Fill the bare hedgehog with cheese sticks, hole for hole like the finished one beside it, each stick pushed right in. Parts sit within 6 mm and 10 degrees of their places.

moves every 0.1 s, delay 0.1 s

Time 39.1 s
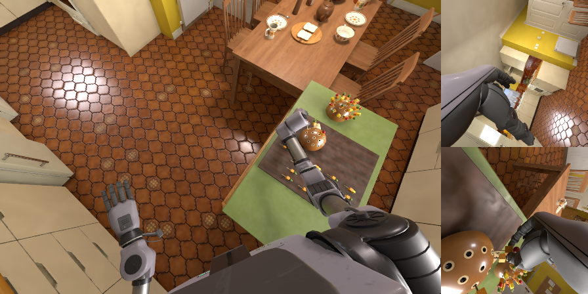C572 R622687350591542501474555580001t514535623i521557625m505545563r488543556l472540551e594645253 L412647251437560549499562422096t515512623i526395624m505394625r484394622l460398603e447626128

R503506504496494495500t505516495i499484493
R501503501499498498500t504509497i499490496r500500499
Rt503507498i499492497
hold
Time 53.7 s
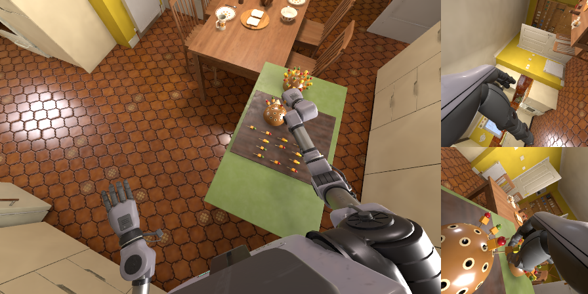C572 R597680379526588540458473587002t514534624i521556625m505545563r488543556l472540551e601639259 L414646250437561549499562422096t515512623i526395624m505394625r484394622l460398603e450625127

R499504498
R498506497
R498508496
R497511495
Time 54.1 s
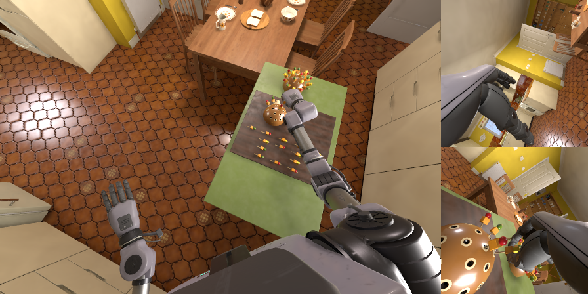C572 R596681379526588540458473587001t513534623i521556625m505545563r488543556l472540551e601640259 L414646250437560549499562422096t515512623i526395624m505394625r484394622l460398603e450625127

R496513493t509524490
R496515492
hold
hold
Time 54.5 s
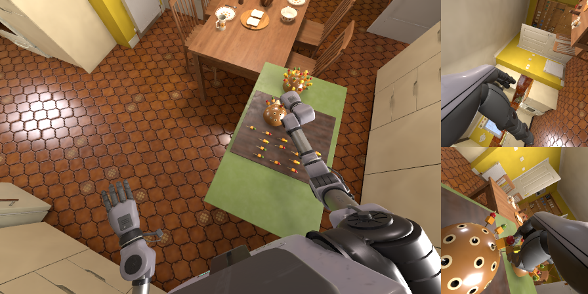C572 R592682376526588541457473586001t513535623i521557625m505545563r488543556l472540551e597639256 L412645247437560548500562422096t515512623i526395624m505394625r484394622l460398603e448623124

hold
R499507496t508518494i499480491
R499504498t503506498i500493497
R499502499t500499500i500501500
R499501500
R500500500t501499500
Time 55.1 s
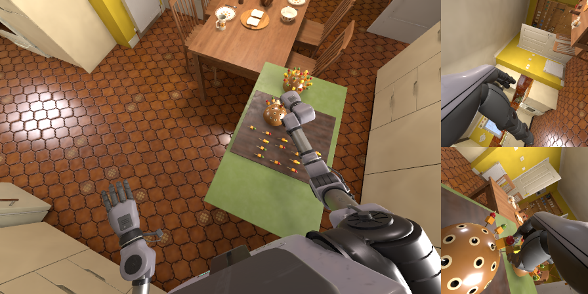C572 R595683378526588540458473587004t512533623i521559626m505545563r488543556l472540551e600641258 L414646249437561549499562422096t515512623i526395624m505394625r484394622l460398603e450625127

R500498500i500500499
R500495499t501498500i500502500
R499493498t501495500i500506500m500499503r500499503l500499502
R498489497t502494501i501507500m500499506r500499505l501498505
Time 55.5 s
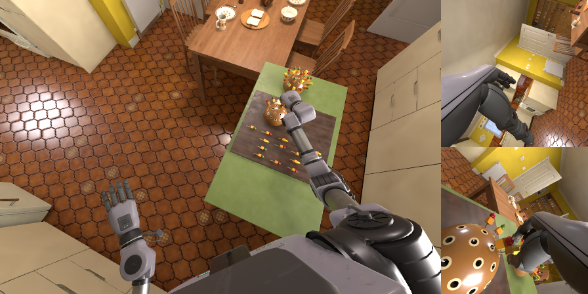C572 R595682378526588539458474587007t513531623i522561626m505545563r488543556l472540551e601640258 L414646249437560549499562422096t515512623i526395624m505394625r484394622l460398603e450625127

R497484495500501501500t502497501i501504500m500500507r500499505l501498506
R498477489499506505500t501500501i500501500m500500506r500499506l500499505
R499471482497511509500t500499500i500501500m500500505r500499505l500500503
R497470474496513512500t500499500m500499504r500499504l500500502
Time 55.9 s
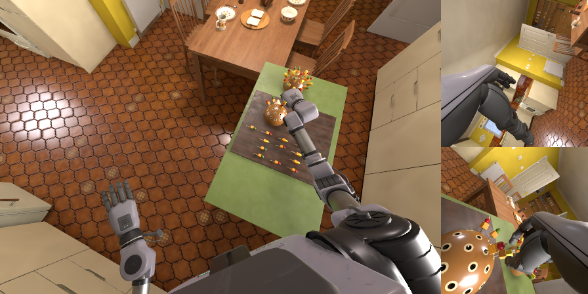C572 R594674374524590537465473590013t515527624i522566626m505544571r489541563l473538558e607638254 L414646250437560549499562422096t515512623i526395624m505394625r484394622l460398603e450625127

R494472469496513513500
R490477465495513513500i500501500
R488482463494513513500m500500501
R487487462494513514500
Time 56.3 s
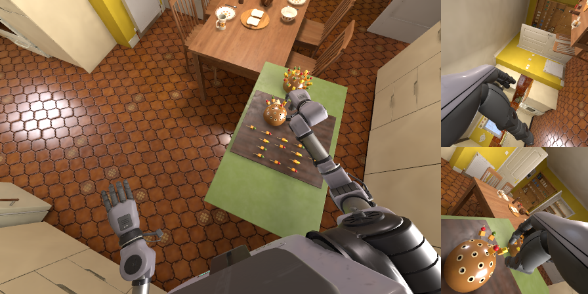C572 R591663360513595527489474596014t515526624i522567625m505543574r489540565l473538559e618634246 L414646250437561549499562422096t515512623i526395624m505394625r484394622l460398603e450625127

R487493462495512514500
R487499462494512514500
R487505462494512514500
R487511463495512514500
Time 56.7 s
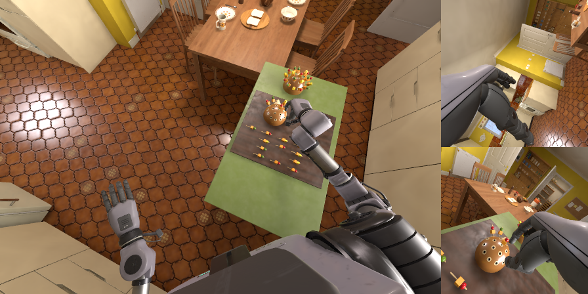C572 R584660343497598519512482598014t515526624i522567626m505543574r489540565l473538559e624630237 L414646249437561549499562422096t515512623i526395624m505394625r484394622l460398603e450625127

R487516464495513514500
R487521465495512514500
R487526466495512514500
R487531466496513514500
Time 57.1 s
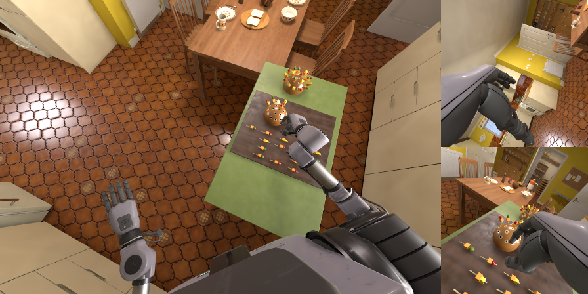C572 R578668327479597515532493594014t515526624i522567626m505543574r489540565l473538559e620634223 L414646250437560549499562422096t515512623i526395624m505394625r484394622l460398603e450625127

R485534468496513514500
R485536471497512514500
R486537473498512514500
R486536475499512513500
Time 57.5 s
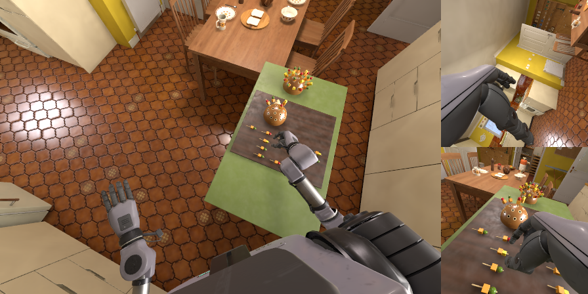C572 R571682313462591516550506586014t515526624i522567626m505543574r489540565l473538559e605640205 L414646250437560549499562422096t515512623i526395624m505394625r484394622l460398603e450625127

R486534478500511513500
R488530482501509511500
R492524487501507508500
R495514493501504505500
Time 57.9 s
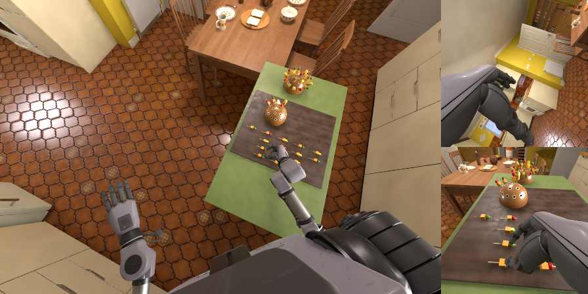C572 R565696305450583523561516578014t515526624i522567626m505543574r489540565l473538559e593641195 L414646249437560549499562422096t515512623i526395624m505394625r484394622l460398603e450625127

R498504498
hold
hold
R498507501499500500500
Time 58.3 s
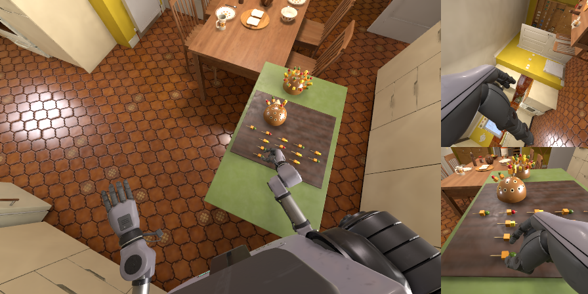C572 R564698304448582525562517576014t515526624i522567626m505543574r489540565l473538559e592641194 L414646249437560549499562422096t515512623i526395624m505394625r484394622l460398603e450625127

R495515502
R494515503
R495511502t500502500i500499500
R497507502t500505500i499495500
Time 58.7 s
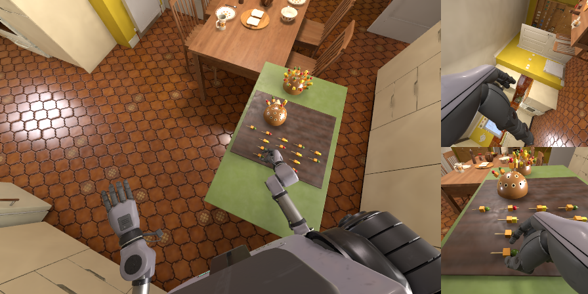C572 R562704304448582524562518576014t515526624i522567626m505543574r489540565l473538559e588643196 L414646249437560549499562422096t515512623i526395624m505394625r484394622l460398603e450625127

R499504501
R500502500t500505500i499495500
R501502499t500504500i499495500
Rt500504500i499495500
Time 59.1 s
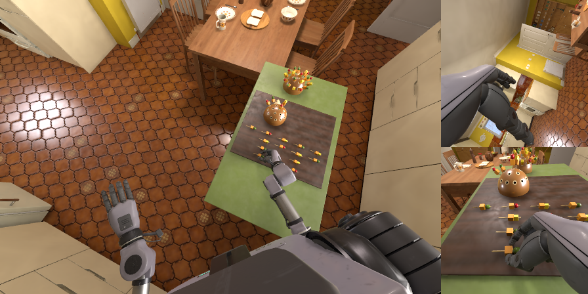C572 R562705305448582524562518576006t515532624i522562626m505543574r489540565l473538559e588643196 L414646249437561549499562422096t515512623i526395624m505394625r484394622l460398603e450625127

R500501500t500504500
Rt501506498i500494498
R500499500t502516494i499485493m500500497r500500498l500500498
R500495500t503524490i498477489r500500497
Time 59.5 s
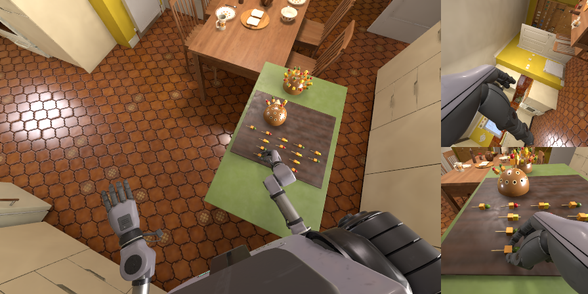C572 R562706305448582524562518576003t515533624i521559626m505543574r489540565l473538559e588643196 L414646250437560549499562422096t515512623i526395624m505394625r484394622l460398603e450625127

R500491501500500499500t504525489i498476488m500500497l500500497
R500488504497498496500i498476488m500500497r500500497
R500485508495496494500m500500497r500500497l500500498
R501483514494494491500t507523491m500500497l500500498
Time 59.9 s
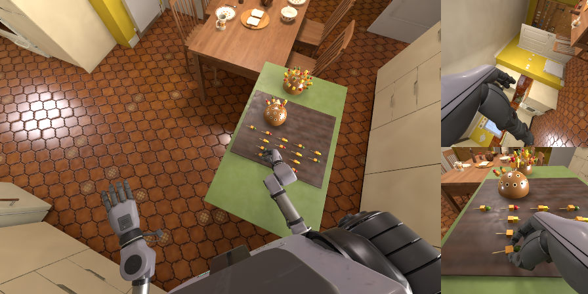C572 R562701306451584520562517577000t512536623i521558625m505543570r489540562l473538556e588644198 L414646249437561549499562422096t515512623i526395624m505394625r484394622l460398603e450625127

R501483516492493489500m500500497r500501497l500500498
R501482519491492487500
R501482521492490486500m500500497r500501497l500501498
R502481523492489485500
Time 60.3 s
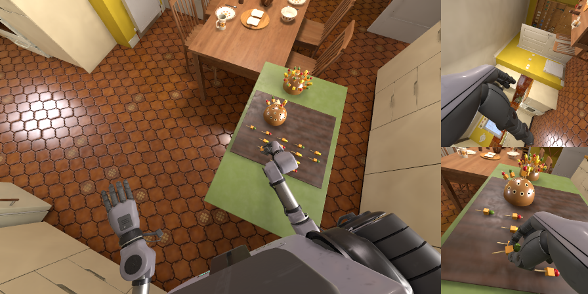C572 R563694312464593506556516581000t512536623i521558625m505543567r488541558l473538554e585649211 L414646250437560549499562422096t515512623i526395624m505394625r484394622l460398603e450625127

R503481525493490485500m500500497r500501498l500501498
R503482527494490486500
R504483528494489485500
R505485529495488485500t508523491i498475488m500502499l500501499
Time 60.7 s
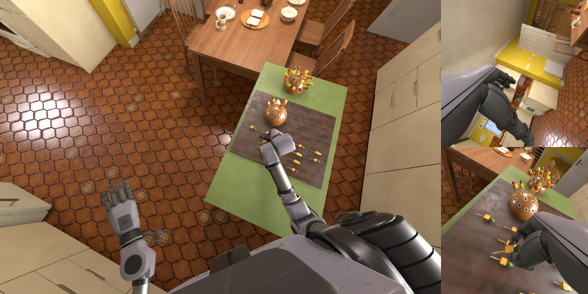C572 R565686323486599492545514588000t512536623i521558625m505543563r488542556l473539552e579652229 L414646249437560549499562422096t515512623i526395624m505394625r484394622l460398603e450625127

R504486530496488485500
R505487531497489486500
R505487532498488485500
R505489532498488485500
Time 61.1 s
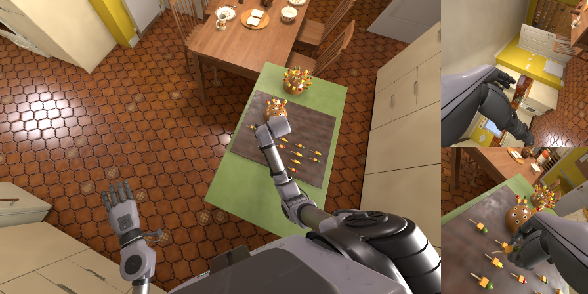C572 R568680336510598485532511594001t513536624i521557625m505545563r488542556l472540551e573651245 L414646250437560549499562422096t515512623i526395624m505394625r484394622l460398603e450625127

R505491533498489485500
R505493534499489485500
R505495535499489485500
R506497535499489484500
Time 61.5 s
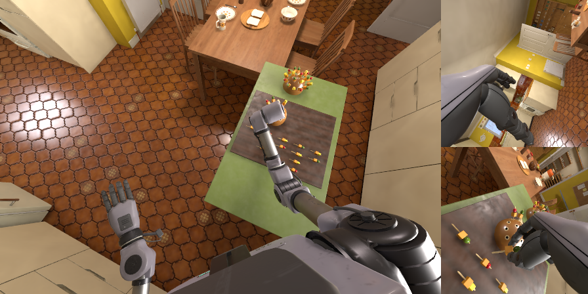C572 R572676351535593486517508598001t513535624i521557625m505545563r488542556l472540551e566648259 L414646249437560549499562422096t515512623i526395624m505394625r484394622l460398603e450625127

R506498535500489484500
R507500534499489484500
R507502534499490484500
R508504533499491484500t508524490r500501500
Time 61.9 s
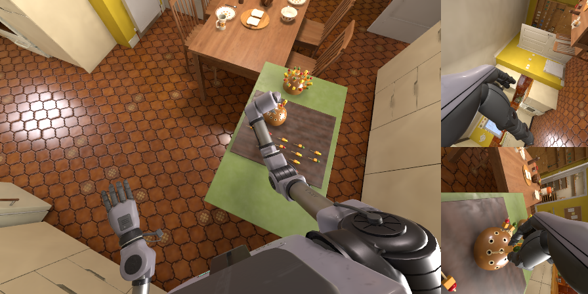C572 R575675366558581491503509600001t513535624i521557625m505545563r488542556l472540551e562643270 L414646249437560549499562422096t515512623i526395624m505394625r484394622l460398603e450625127

R509506531498491483500
R511507527498493483500
R511508523498494484500
R511508516498495486500
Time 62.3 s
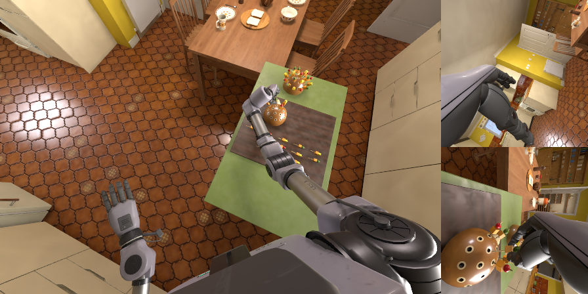C572 R580677379577564496494513599001t515535624i521557625m505545563r488543556l472540551e558636280 L414646249437560549499562422096t515512623i526395624m505394625r484394622l460398603e450625127

R510507510499496489500
R507505505
R503502501500499498500
hold
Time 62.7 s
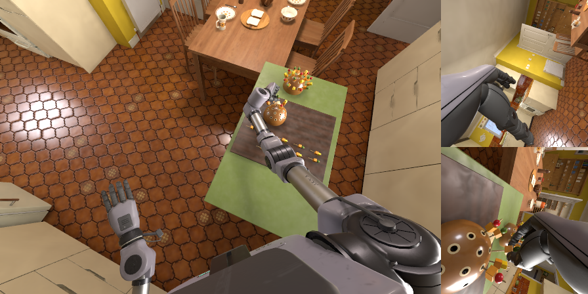C572 R584679384585553499491516598001t515535624i521557625m505545563r488543556l472540551e558634283 L414646249437560549499562422096t515512623i526395624m505394625r484394622l460398603e450625127

hold
R500501500502500502500
R500502500503500502500
R501505498
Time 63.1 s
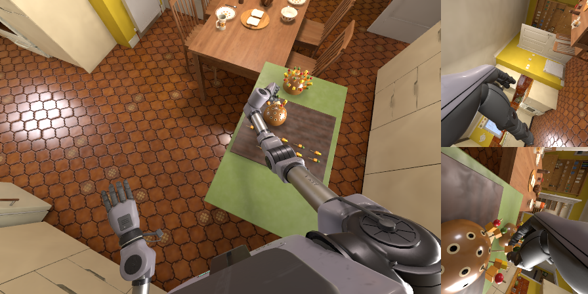C572 R584679384584554500491514599001t515535624i521557625m505545563r488543556l472540551e559635282 L414646250437560549499562422096t515512623i526395624m505394625r484394622l460398603e450625127

R501507497
R501505498
hold
hold
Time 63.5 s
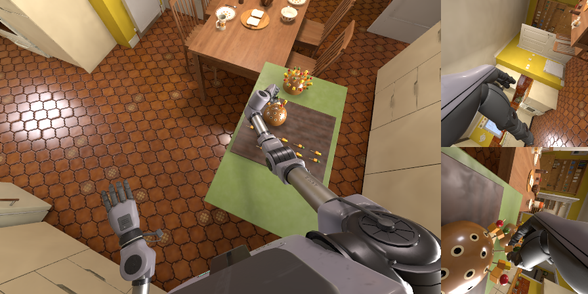C572 R584681383584554501491513599001t514535624i521557625m505545563r488543556l472540551e559635281 L414646250437560549499562422096t515512623i526395624m505394625r484394622l460398603e450625127

R500504498
R501506497
R501508495
R501510493
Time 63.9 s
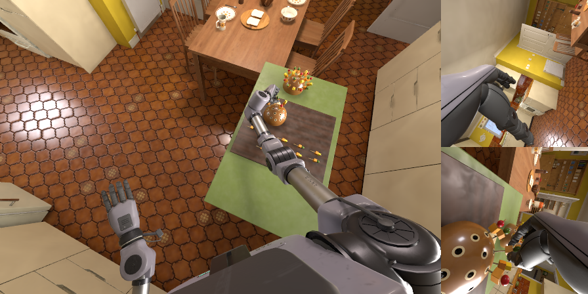C572 R584682383584554501491513599001t514536624i521558625m505545563r488543556l472540551e559635281 L414646250437560549499562422096t515512623i526395624m505394625r484394622l460398603e450625127

R502512491
R502513491
R502510493
hold
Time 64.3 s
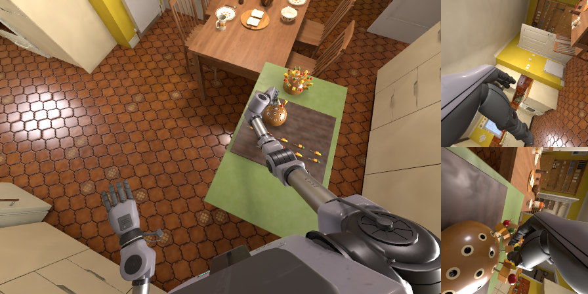C572 R585684381584554501491512599001t513536623i521558625m505545563r488543556l472540551e560637279 L414646250437560549499562422096t515512623i526395624m505394625r484394622l460398603e450625127

R502507494499500501500
hold
R502507494499500500500
hold
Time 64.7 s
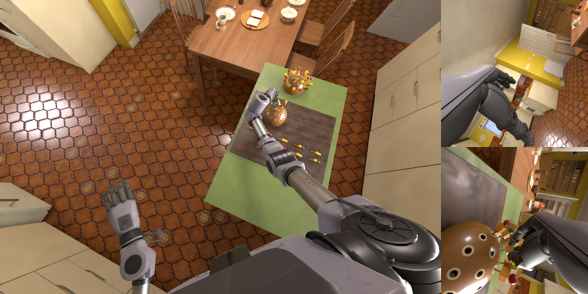C572 R581682380584554503489512599000t513536623i521558625m505545563r488543556l472540551e557635277 L412644247437560548500562422096t515512623i526395624m505394625r484394622l460398603e448623124

hold
R501506496t507518493i499481491
R501504497t502506498i499493497
R501502499t500499500i500501500
R500501500
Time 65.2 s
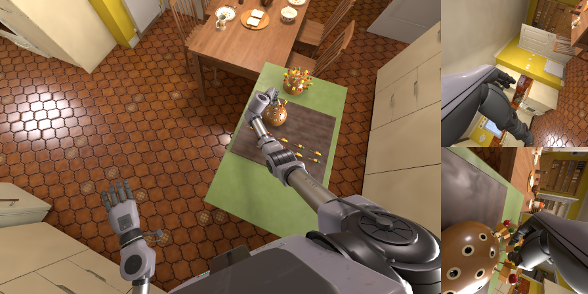C572 R585684381584554501490512599002t512535623i522559625m505545563r488543556l472540551e560636280 L414646249437560549499562422096t515512623i526395624m505394625r484394622l460398603e450625127

R500499501t501499500
R500498501i500500499
R498497501t501498500i500502500
R494495501t501495500i500505500m500499503r500499503l500499502
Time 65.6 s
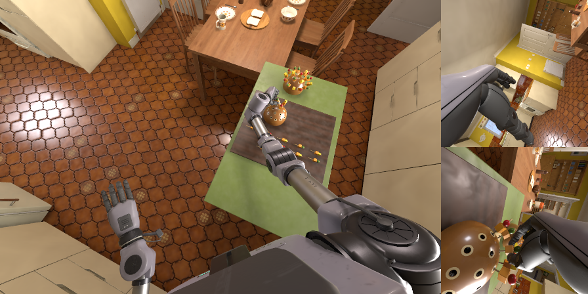C572 R584683382584554501490513599005t513533624i522561625m505545563r488543556l472540551e559636280 L414646249437561549499562422096t515512623i526395624m505394625r484394622l460398603e450625127

R490492501t502494500i501506500m500498507r500498506l501498505
R488490500500501501500i500503500m500498507r500497507l501498506
R489489496500502505500t501499501m500499507r500498506l500499505
R491488490501503510500t500498501i500501501m500500505r500499504l500500504
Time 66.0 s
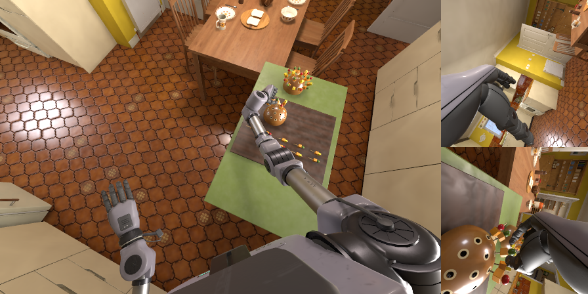C572 R580679381582557500491512599012t515527624i522566625m505543570r489540563l473538557e557636280 L414646250437560549499562422096t515512623i526395624m505394625r484394622l460398603e450625127

R495488484501505514500i500502500
R499488481501506516500
R503488479501508517500r500500501
R506489476500509517500m500500501
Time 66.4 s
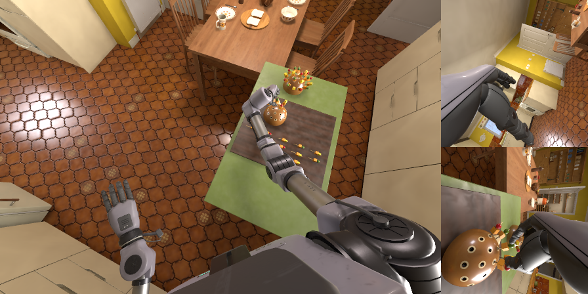C572 R578675373566575495498509600014t514526625i522567625m505543574r489540565l473538559e562641273 L414646250437561549499562422096t515512623i526395624m505394625r484394622l460398603e450625127

R508491475500509516500
R510493474500510516500
R511495473500511516500
R512497474501512515500
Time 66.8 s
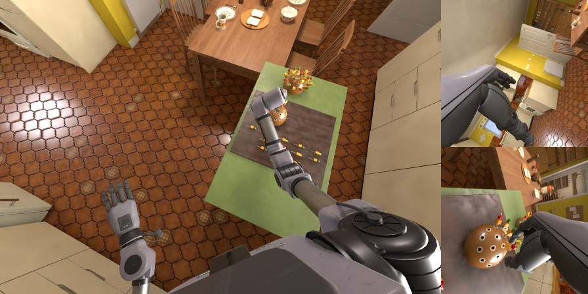C572 R581672361545588488510509599014t514526625i522568625m505543574r489540566l473538559e572644266 L414646249437561549499562422096t515512623i526395624m505394625r484394622l460398603e450625127

R514499474501512515500
R515502474501513515500
R514504476501513514500
R514506476501513514500
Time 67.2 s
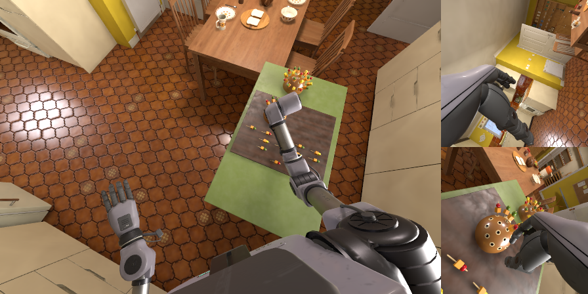C572 R586673350522596483526511596014t514526625i522568625m505543574r489540566l473538559e587645258 L414646249437561549499562422096t515512623i526395624m505394625r484394622l460398603e450625127

R515509477502513514500
R515511478503513514500
R514512480504513514500
R514514480505513514500
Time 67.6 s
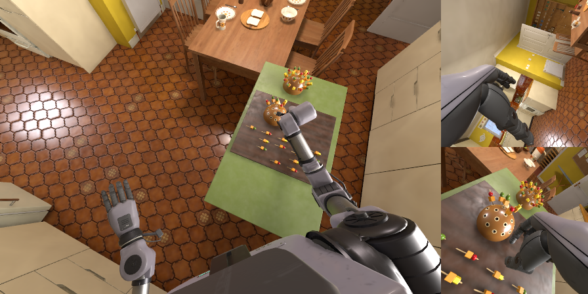C572 R591678340498599486542513590014t514526625i522568625m505543574r489540566l473538559e607640247 L414646250437561549499562422096t515512623i526395624m505394625r484394622l460398603e450625127

R514516481506512514500
R514518482506512514500
R513519485507512514500
R512520487508511514500
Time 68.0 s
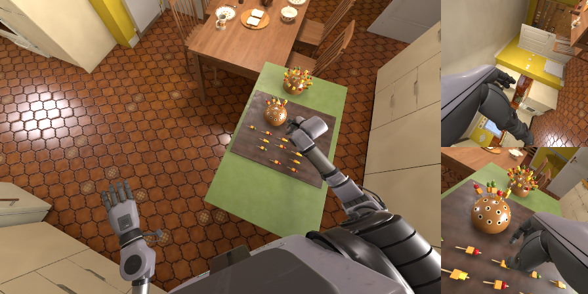C572 R596685333476597498554515583014t514526625i522568625m505543574r489540566l473538559e624630236 L414646250437561549499562422096t515512623i526395624m505394625r484394622l460398603e450625127

R511520488509510514500
R511520489509509514500
R510520491509508513500
R508518494509507512500
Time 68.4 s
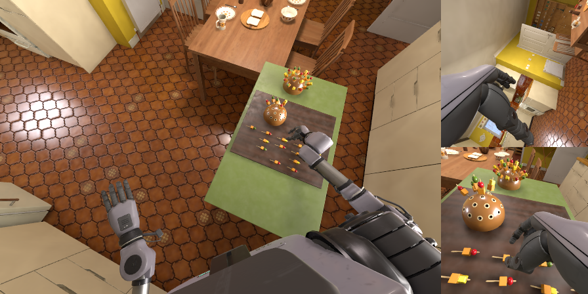C572 R600694329458590514562517577014t514526625i522568625m505543574r489540566l473538559e630624228 L414646250437561549499562422096t515512623i526395624m505394625r484394622l460398603e450625127

R505515495509505511500
R504511496507503508500
R503507497504502504500
hold
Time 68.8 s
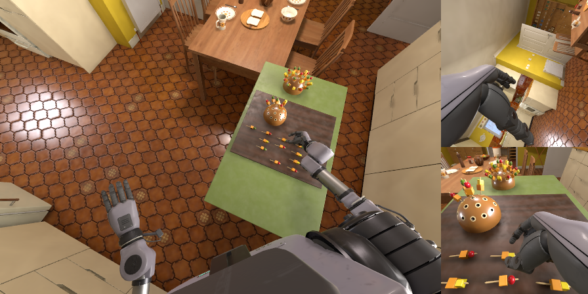C572 R602698328449582525564517575014t514526625i522568625m505543574r489540566l473538559e629625223 L414646249437561549499562422096t515512623i526395624m505394625r484394622l460398603e450625127

hold
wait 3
R499499501
hold
hold
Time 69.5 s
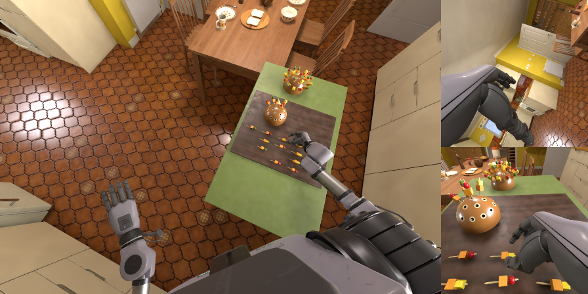C572 R602698328449582526564517575014t514526625i522568625m505543574r489540566l473538559e629625223 L414646250437560549499562422096t515512623i526395624m505394625r484394622l460398603e450625127

hold
R497508500500499501500
R495516500
R494517501
R494512502t501502500
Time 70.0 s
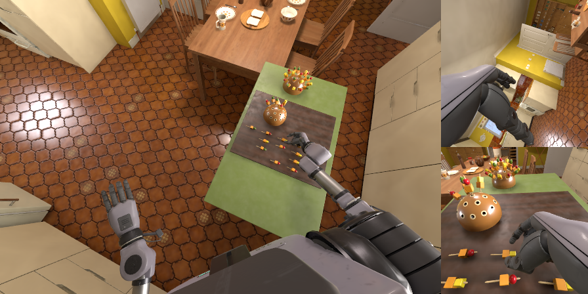C572 R600702328448581525563518575014t514526625i522568625m505543574r489540566l473538559e624630222 L414646249437560549499562422096t515512623i526395624m505394625r484394622l460398603e450625127

R497507502t501506500i500496500
hold
R500502500t500505500i500496500
R500502500t500505500i500496500
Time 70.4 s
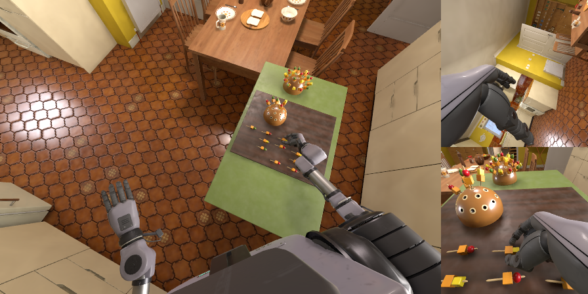C572 R599705329448581525563517575008t515531625i522564625m505543574r489540566l473538559e622632222 L414646249437560549499562422096t515512623i526395624m505394625r484394622l460398603e450625127

Rt500504500i500496500
R500501500t500505500i500496500
R500500500t500505499i500496499
R500499499t501515495i499487495m500500497r500500498l500500498
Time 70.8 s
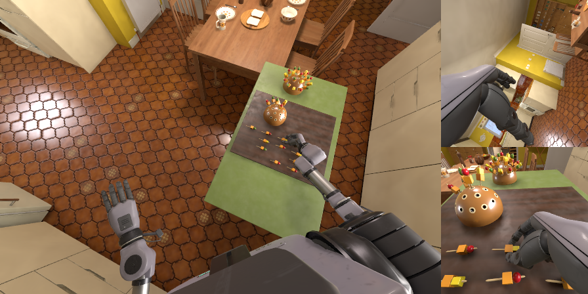C572 R599706329448581525563517575003t515534625i522561626m505543574r489540566l473538559e621632222 L414646250437561549499562422096t515512623i526395624m505394625r484394622l460398603e450625127

R500495500t502524490i498478490r500500497
R499491501500499499500t504525488i498476488m500500497l500500497
R498488503500496495500t505525489i498475488m500500497r500500497
R496488505500493491500t507524490i498475488m500500497r500500497l500500498
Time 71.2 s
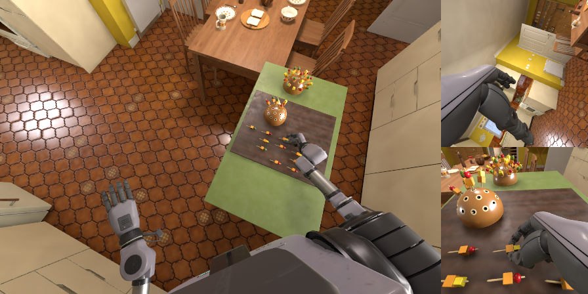C572 R599703329449582525563516576000t512538623i522560625m505543571r489540563l473538557e623631223 L414646250437561549499562422096t515512623i526395624m505394625r484394622l460398603e450625127

R495486507501490489500m500500497l500500498
R493484509502488487500m500500497r500500497l500500498
R493484511503487486500
R492484512503487486500t508524490m500500497r500501497l500501498
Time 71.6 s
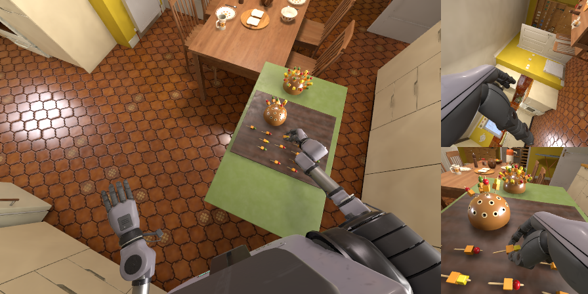C572 R597697332461590519552504585000t512538623i522559625m505543567r489540560l473538554e623631225 L414646249437561549499562422096t515512623i526395624m505394625r484394622l460398603e450625127

R492483512503487486500
R492483512503487487500m500500497r500501498l500501498
R492483512503487487500
R493483512503487487500
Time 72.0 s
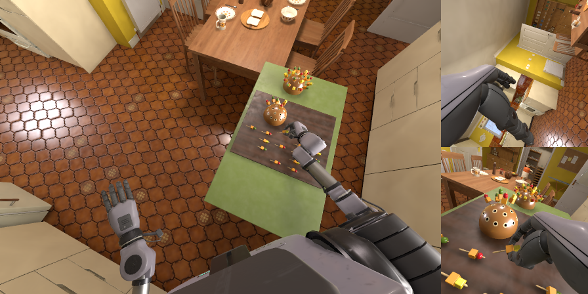C572 R594690337477596517534491594000t512537624i522559625m505543564r488541557l473539552e622632229 L414646249437560549499562422096t515512623i526395624m505394625r484394622l460398603e450625127

R493484512503487487500t508525489m500502499r500501499l500501499
R492485513504487487500
R491487513504488487500
R492488512503489487500
